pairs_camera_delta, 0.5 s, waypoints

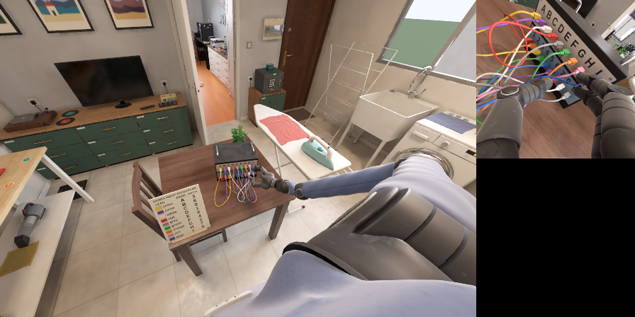R 96 118 1127, -63 -15 76, 47 -86 22, 42, tips 0 -17 177, 15 47 178, -15 47 178. Base. Camera 1738, 0 -72 -69

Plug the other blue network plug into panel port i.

position x=-2 y=-7 z=+7 grip=+1 thumb thumb_x=+0 thumb_y=+0 thumb_z=+0 index index_x=+0 index_y=+0 index_z=+0 middle middle_x=+0 middle_y=+0 middle_z=+0 | base forward=+0 left=+0 turn_left=+0.0
